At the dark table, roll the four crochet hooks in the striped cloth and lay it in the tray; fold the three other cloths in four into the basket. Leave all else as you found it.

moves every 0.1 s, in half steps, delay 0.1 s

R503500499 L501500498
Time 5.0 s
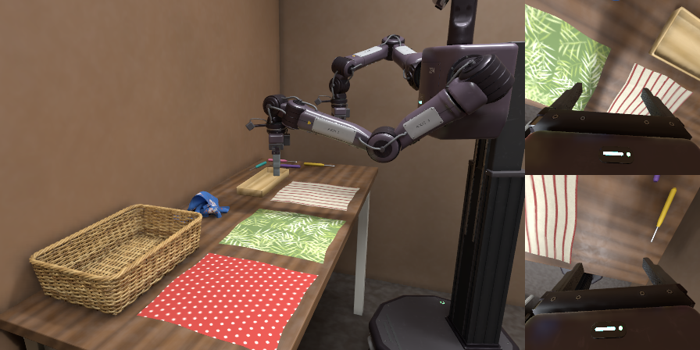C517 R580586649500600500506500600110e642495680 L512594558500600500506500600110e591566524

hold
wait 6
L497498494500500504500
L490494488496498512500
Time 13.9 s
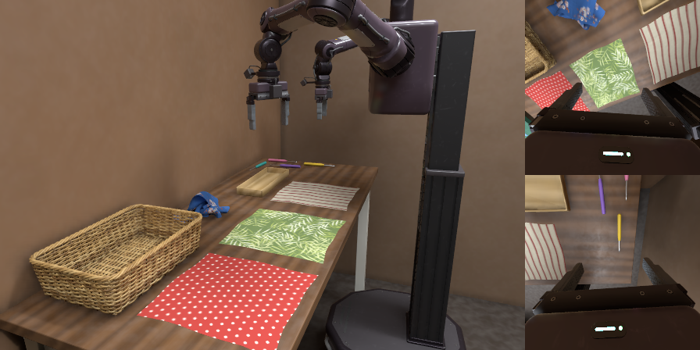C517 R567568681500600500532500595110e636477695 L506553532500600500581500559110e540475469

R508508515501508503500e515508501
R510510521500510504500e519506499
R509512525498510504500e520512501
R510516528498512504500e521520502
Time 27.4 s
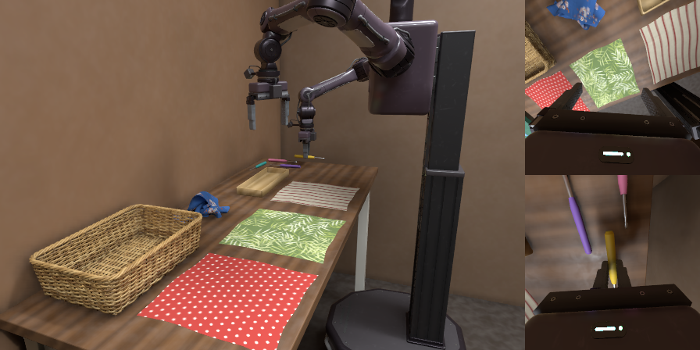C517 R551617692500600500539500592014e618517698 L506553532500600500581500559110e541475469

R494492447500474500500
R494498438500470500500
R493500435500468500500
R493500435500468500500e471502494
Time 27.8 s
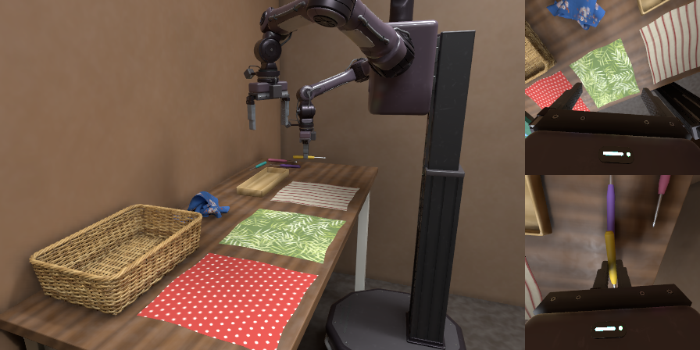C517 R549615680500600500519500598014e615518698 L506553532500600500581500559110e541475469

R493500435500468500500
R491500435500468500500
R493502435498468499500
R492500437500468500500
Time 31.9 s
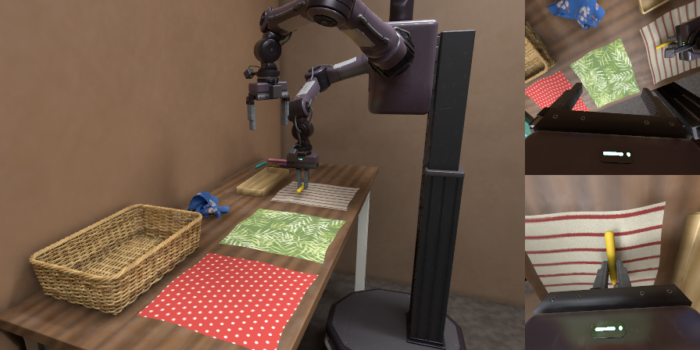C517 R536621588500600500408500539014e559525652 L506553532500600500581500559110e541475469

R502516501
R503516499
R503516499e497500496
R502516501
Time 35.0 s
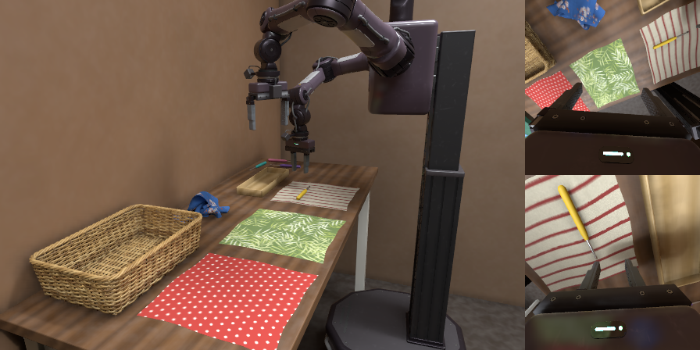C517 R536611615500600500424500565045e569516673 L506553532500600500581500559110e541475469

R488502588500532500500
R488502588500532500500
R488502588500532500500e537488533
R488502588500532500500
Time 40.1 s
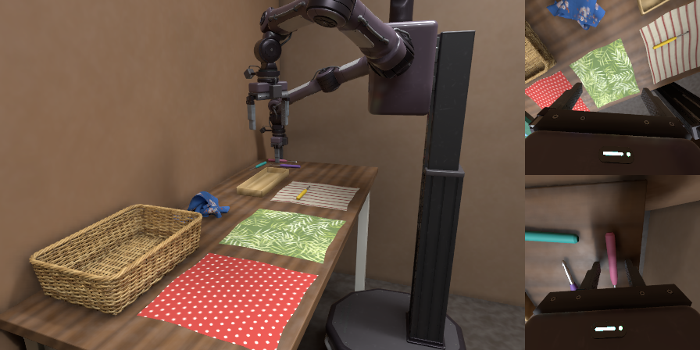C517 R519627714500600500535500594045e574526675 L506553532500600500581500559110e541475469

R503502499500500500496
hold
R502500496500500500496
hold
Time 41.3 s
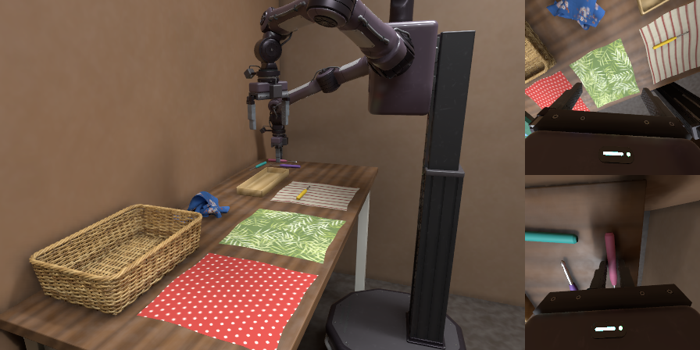C517 R519627714500600500535500594021e574527674 L506553532500600500581500559110e541475469

R503500499500500500496
R503500499
R502500496500500500496
hold
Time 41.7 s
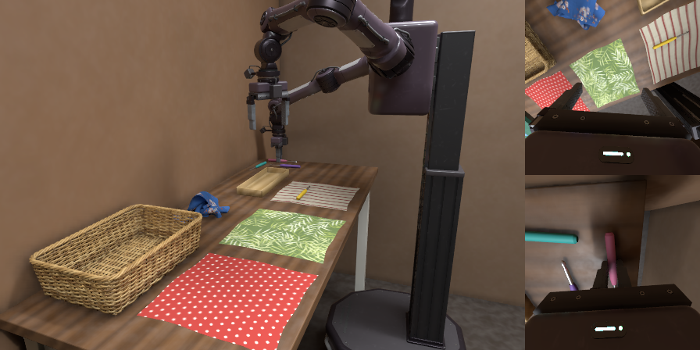C517 R519627714500600500535500594014e573527674 L506553532500600500581500559110e541475469

R503500499500500500496
hold
hold
hold
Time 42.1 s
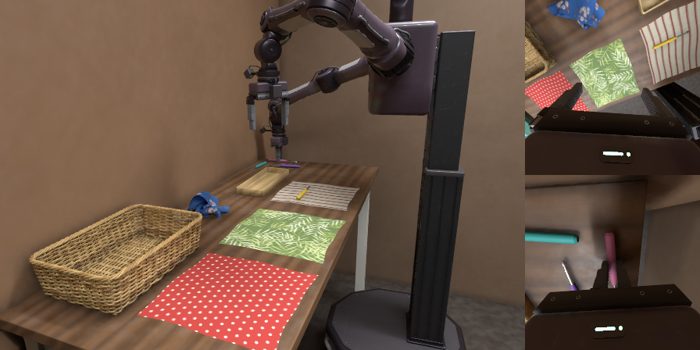C517 R519627714500600500535500594014e573527673 L506553532500600500581500559110e541475469

R505492498
R505484498
R505472498e523468530
R506462497e525464533
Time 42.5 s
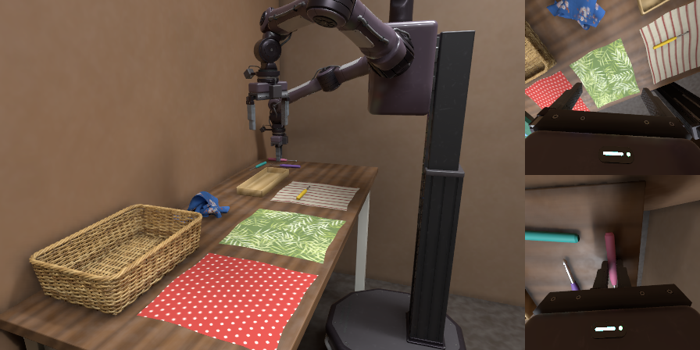C517 R519625714500600500535500594014e575525676 L506553532500600500581500559110e541475469

R507456495500498500500
R508458489500496500500
R510466472500492500500
R513478453500484500500
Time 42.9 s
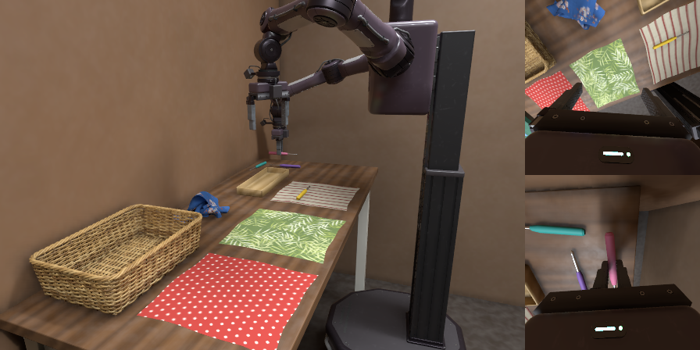C517 R520616713500600500534500594014e582517684 L506553532500600500581500559110e541475469

R516488434500476500500
R521496421498472499500
R522500414498470499500
R520502414497470501500
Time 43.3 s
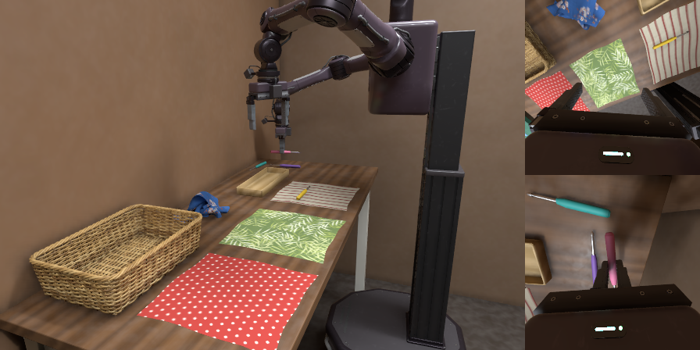C517 R523613699500600501518499598014e590514690 L506553532500600500581500559110e541475469

R520502414499470502500e508494506
R522502414500470500500
R520500414500470500500
R520502414500470500500
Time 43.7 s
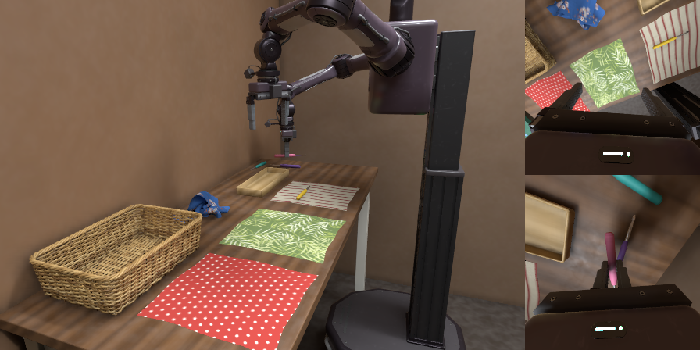C517 R527613680500600500495500600014e593513692 L506553532500600500581500559110e541475469

R522502414498470499500
R521500416498470499500
R521500416500468500500
R522502414500468500500e473498486
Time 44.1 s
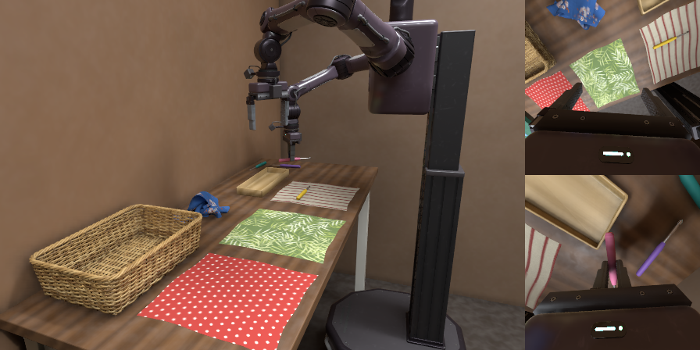C517 R531613661500600500472500596014e592514691 L506553532500600500581500559110e540475469

R520502414500470500500
R519500415500470500500
R521500416500470500500
R521500416498470499500
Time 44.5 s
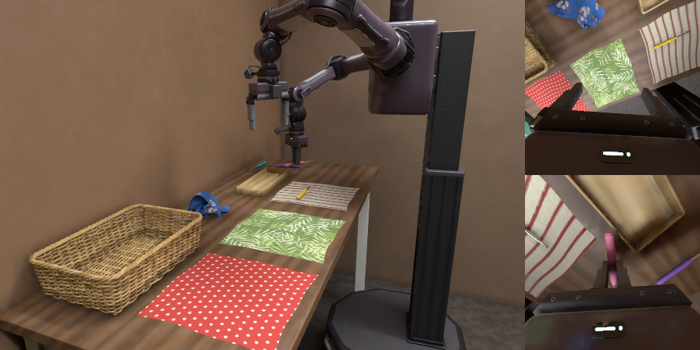C517 R536613642500600500450500586014e585515687 L506553532500600500581500559110e541475469

R521502416498470499500
R522502414500470500500
R519500415500470500500
R519500415500470500500e452502453
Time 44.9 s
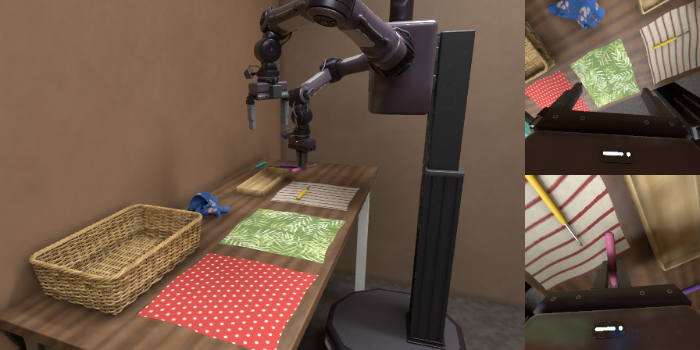C517 R540613623500600500431500572014e577517681 L506553532500600500581500559110e541475469

R518504417500472500500e447488445
R514506421499474502500e451488443
R508512428500478500500e458502442
R505516435500482500500e466512444
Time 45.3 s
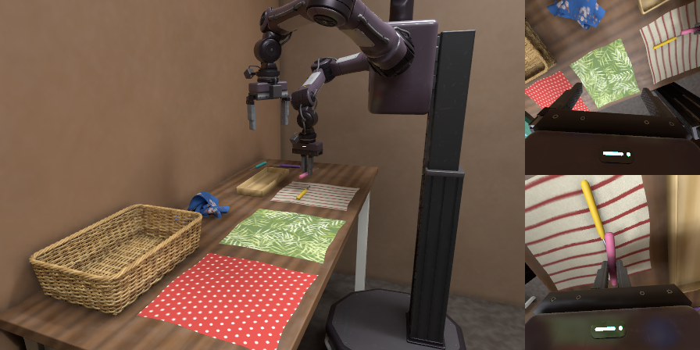C517 R543613605500600500417500556014e566516669 L506553532500600500581500559110e540475469

R501518437500484500500
R500520439499484502500
R502522449497486501500
R502520461500490500500
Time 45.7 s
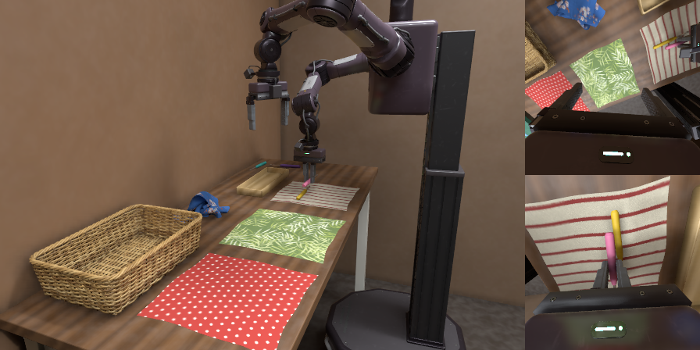C517 R543618589500600500410500543014e558521654 L506553532500600500581500559110e541475469

R500520478500494500500
R500522491
R501520498
R503518499
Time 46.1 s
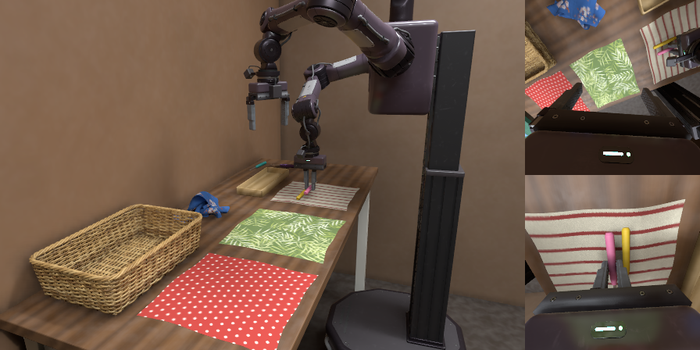C517 R543622585500600500408500539014e558523650 L506553532500600500581500559110e541475469

R503518499
R502518501
R501512503
R502508501
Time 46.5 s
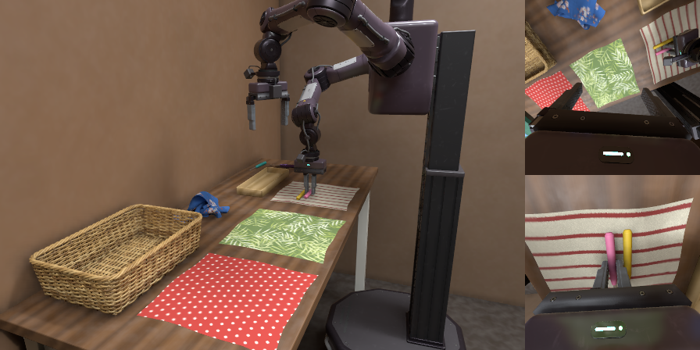C517 R543625585500600500408500539014e558525650 L506553532500600500581500559110e541475469

hold
hold
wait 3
R501502503
hold
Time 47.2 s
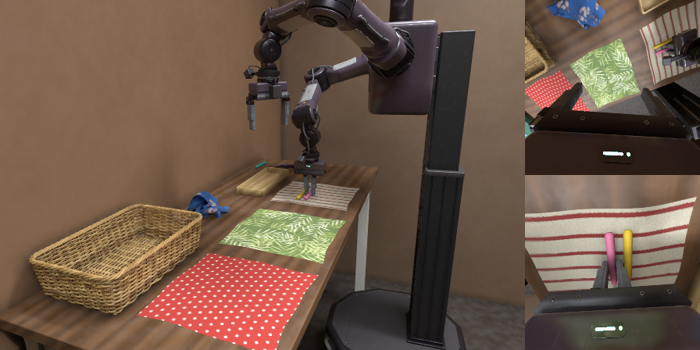C517 R543626585500600500408500539014e558525649 L506553532500600500581500559110e541475469

hold
hold
R504502502500500500510
R504502500500500500505
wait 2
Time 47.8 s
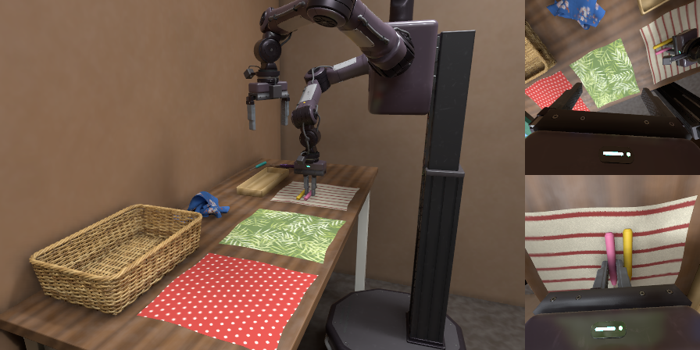C517 R543627585500600500408500539014e558525650 L506553532500600500581500559110e541475469

R502500501
hold
hold
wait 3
R502496501
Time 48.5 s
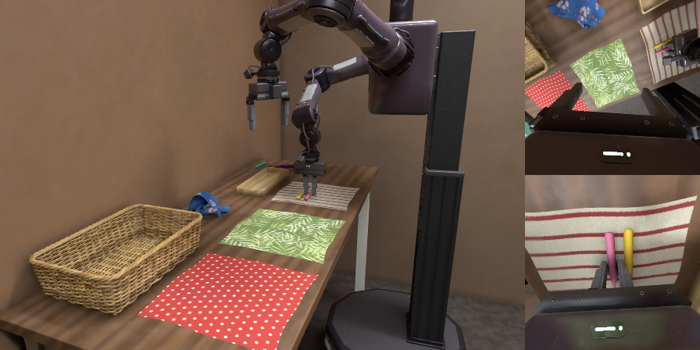C517 R543626585500600500408500539019e558525650 L506553532500600500581500559110e541475469

R502490501
R502482501
R504476502500500500504
R501474512500504500500e498478512
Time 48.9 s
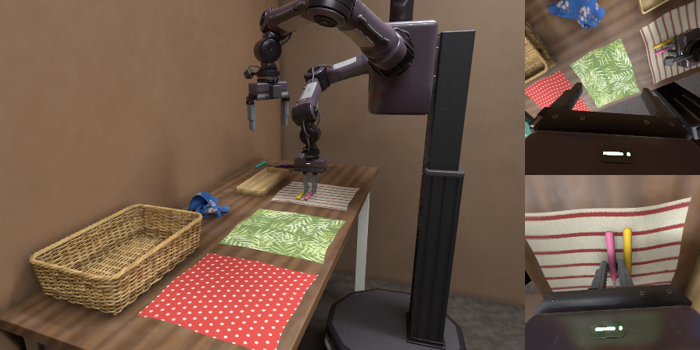C517 R543623585500600500408500539019e558524650 L506553532500600500581500559110e541475469

R501472523500508500515
R500472543500514500500
R502474557500520500520
R500478565500522500500
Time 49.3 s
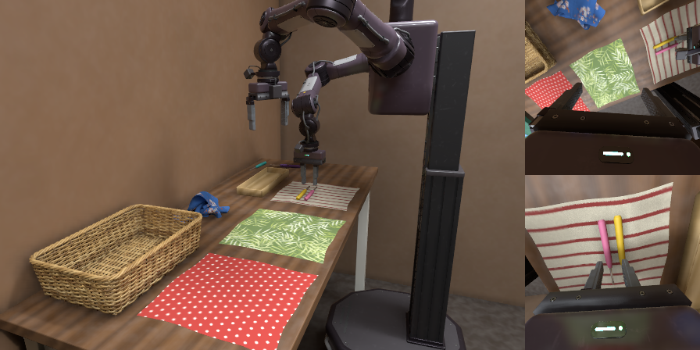C517 R543617592500600500412500547041e559520656 L506553532500600500581500559110e541475469

R501482568500524500500
R500488570500528500500
R500494570500530500500
R500498570500530500500
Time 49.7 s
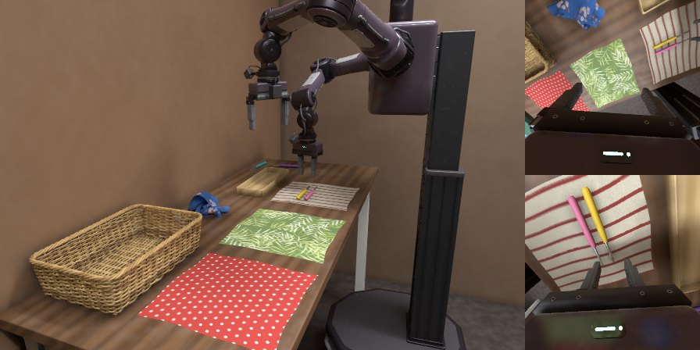C517 R543613607500600500423500564043e566517669 L506553532500600500581500559110e541475469

R500500570502530501503e538488544
R500502570502532501500e538488540
R498502569500532500500e541492539
R500502570500532500500e543494538
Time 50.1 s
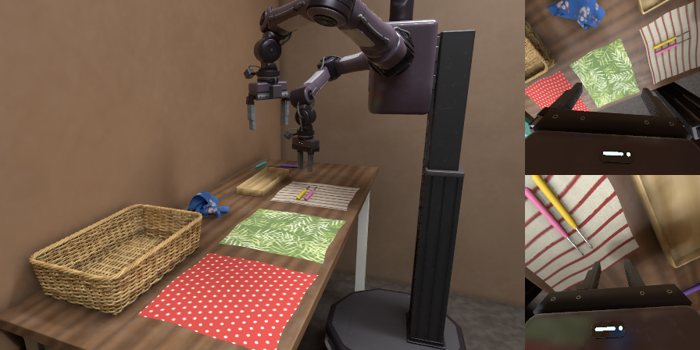C517 R542613623500600500440500580043e575515680 L506553532500600500581500559110e541475469

R500502570500532500500e542494533
R500502570500532500500
R500502570500530500500
R499502567500530500500
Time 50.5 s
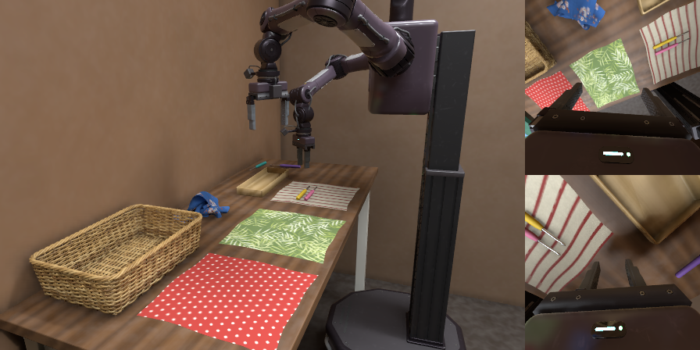C517 R542613638500600500462500592046e585513687 L506553532500600500581500559110e541475469

R499502567500532500500
R498500569500532500500
R498500569500532500500
R501502568500532500500
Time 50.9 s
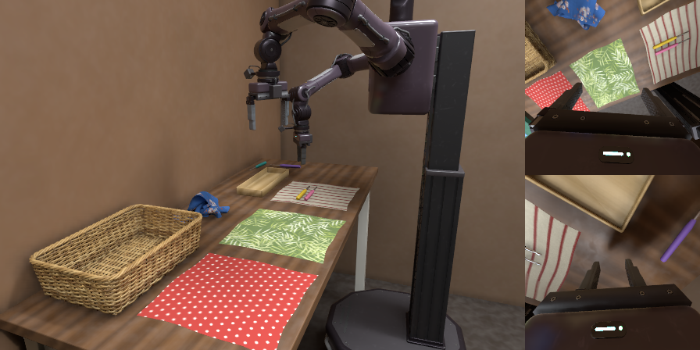C517 R541613656500600499488501599046e596512693 L506553532500600500581500559110e541475469

R501502568502532501500e526492511
R498502569502530501500e522492509
R499502567500530500500e519494507
R499508563500530500500
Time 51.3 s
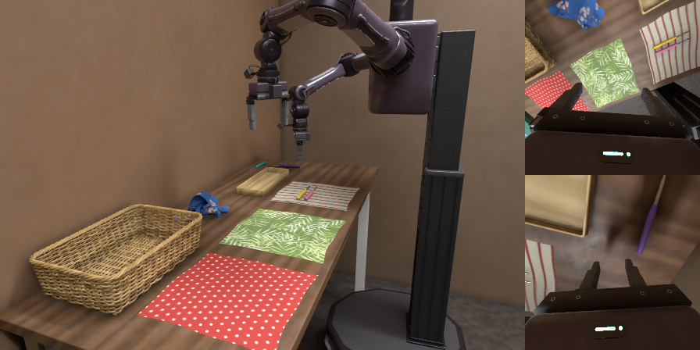C517 R541613669500600500510500600046e601511695 L506553532500600500581500559110e540475469

R498514555500526500500
R498522546500522500500
R497528537500518500500
R498524526502512501500
